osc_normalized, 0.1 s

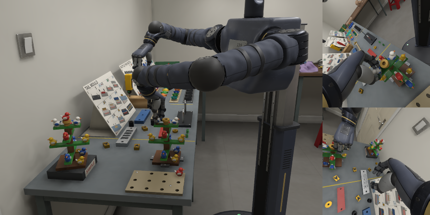R 419 -300 1132, 0 0 -100, 88 47 0, 25, tips 15 27 125, 24 67 125, 6 67 125, -10 40 66, -22 39 59. L 428 -64 982, 4 -2 -100, 66 75 2, 15, tips 15 -30 124, 24 -60 125, 6 -60 126, -10 -43 56, -22 -42 51. Base. Camera 717 947 1374, -28 -91 -31, -95 30 -3

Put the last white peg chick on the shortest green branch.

[0.000, 0.000, 0.000, 0.000, 0.000, 0.000, 0.47, 0.000, 0.000, 0.000, 0.000, 0.000, 0.000, 0.000, 0.000, 0.000, 0.000, 0.000, 0.000, 0.000, 0.000, 0.000, -0.001, 0.000, -0.007, 0.000, 0.000, 0.000, 0.99, 0.000, 0.000, 0.000, 0.000, 0.000, 0.000, 0.000, 0.000, 0.000, 0.000, 0.000, 0.000, 0.000, 0.000, 0.000, 0.000, 0.000, 0.000]
